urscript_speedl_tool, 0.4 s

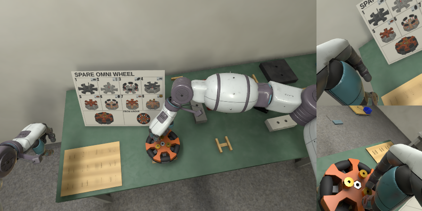R -11 801 316, -3 100 -2, -78 -4 -63, 6, tips 20 39 153, 24 75 155, 9 56 87. L -438 698 243, 0 100 0, 13 0 -99, 14, tips 21 -34 153, 23 -82 155, 8 -54 93. Base. Camera 1687, -3 86 51, 100 3 0

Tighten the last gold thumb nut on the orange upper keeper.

speedl(in_tool([0.000, 0.000, 0.000, 0.00, 0.00, 0.00]), a=5) # right
rq_move(231) # right
set_thumb([-0.022, -0.017, 0.003]) # right
set_index([0.017, 0.018, 0.003]) # right
set_middle([0.000, 0.000, 0.000]) # right
speedl(in_tool([0.000, 0.000, 0.000, 0.00, 0.00, 0.00]), a=5) # left
rq_move(225) # left
set_thumb([0.000, 0.000, 0.000]) # left
set_index([0.000, 0.000, 0.000]) # left
set_middle([0.000, 0.000, 0.000]) # left
set_base([0.000, 0.000, 0.000])
